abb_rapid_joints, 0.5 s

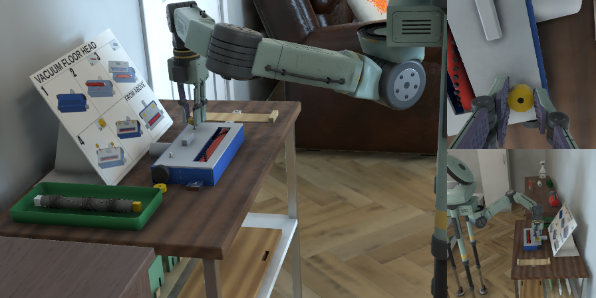R joints -42 109 88 103 -109 -88 -138, 704 -98 79, 0 0 -100, 97 -23 0, 25. Torso joints 550. Base. Camera 123 1524 696, 28 -88 -38, -96 -27 -8
MoveAbsJ [-42.2,108.9,87.5,103.4,-108.9,-87.9,-138.1], vmax, fine, tool0;
g_MoveTo 25.0;
Set_torso [549.8];
Set_base [0.0,0.0,0.0];

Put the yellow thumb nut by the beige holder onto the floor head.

MoveAbsJ [-42.1,108.0,88.3,103.9,-107.9,-87.1,-138.5], vmax, fine, tool0;
g_MoveTo 0.5;
Set_base [0.0,-0.1,0.0];
